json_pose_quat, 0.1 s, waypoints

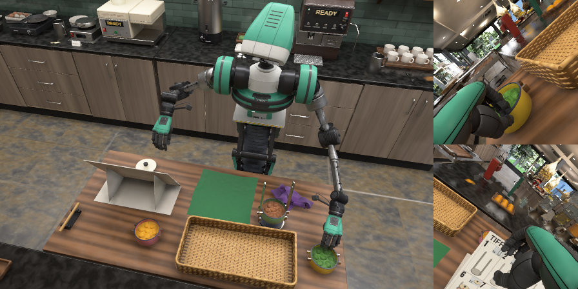R 400 -402 1133, 17 0 -99, 99 -1 17, 36, tips 15 21 125, 21 72 125, 4 73 125, -13 73 121, -27 75 110. L 590 374 850, 37 -6 -93, -91 17 -38, 0, tips 17 -41 123, 21 -54 125, 6 -53 124, -12 -59 121, -27 -51 109. Base. Camera 1391 35 2103, -73 -14 -67, -20 98 1
{"right": {"position": [0.400, -0.402, 1.133], "rotation": [0.058, 0.709, 0.700, 0.061], "gripper": 0.036, "thumb": [0.015, 0.021, 0.125], "index": [0.021, 0.072, 0.125], "middle": [0.004, 0.073, 0.125], "ring": [-0.013, 0.073, 0.121], "little": [-0.027, 0.075, 0.110]}, "left": {"position": [0.590, 0.374, 0.850], "rotation": [0.126, -0.628, 0.754, -0.145], "gripper": 0.000, "thumb": [0.017, -0.041, 0.123], "index": [0.021, -0.054, 0.125], "middle": [0.006, -0.053, 0.124], "ring": [-0.012, -0.059, 0.121], "little": [-0.027, -0.051, 0.109]}, "base": [0.000, 0.000, 0.000]}

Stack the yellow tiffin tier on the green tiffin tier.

{"right": {"position": [0.401, -0.402, 1.134], "rotation": [0.059, 0.708, 0.701, 0.061], "gripper": 0.037, "thumb": [0.015, 0.021, 0.124], "middle": [0.004, 0.072, 0.125]}, "left": {"position": [0.590, 0.373, 0.877], "rotation": [0.129, -0.631, 0.751, -0.147], "thumb": [0.020, -0.076, 0.103], "index": [0.019, -0.031, 0.113], "middle": [0.005, -0.043, 0.118], "ring": [-0.012, -0.053, 0.119], "little": [-0.027, -0.052, 0.109]}}
